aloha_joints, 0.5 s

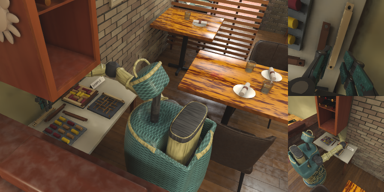R joints 97 13 89 75 -86 -91 -35, 848 110 75, 6 1 -100, 99 14 6, 32. Torso joints 407. Base. Camera -338 755 1202, 40 -66 -64, -83 -55 5
[1.698, 0.223, 1.559, 1.312, -1.505, -1.585, -0.617, 0.29, 0.407, 0.000, 0.000, 0.000]

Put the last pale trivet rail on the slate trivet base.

[1.699, 0.219, 1.556, 1.309, -1.512, -1.579, -0.623, 0.29, 0.407, 0.000, 0.000, 0.000]
